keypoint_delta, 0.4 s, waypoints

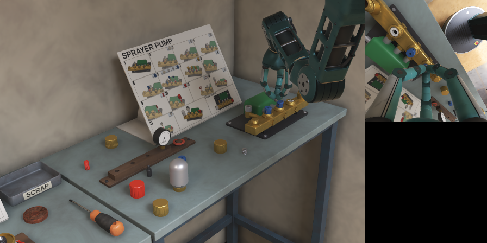R 269 584 1381, -1 100 0, -37 -1 -93, 3, tips 0 -10 152, 8 5 152, -9 5 152. Base. Camera 707, -1 44 90, 100 3 0

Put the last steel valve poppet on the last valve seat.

R554504576503499496502499506t500508496i490493493m510492493 B500500500
